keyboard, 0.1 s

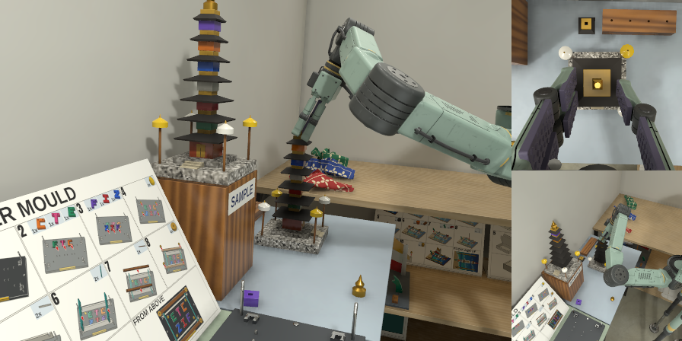R 129 139 1152, -39 91 12, 30 0 95, 40. Base. Camera 427, 1 21 98, 100 -5 0

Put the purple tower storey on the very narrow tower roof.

> d7 r4 s6
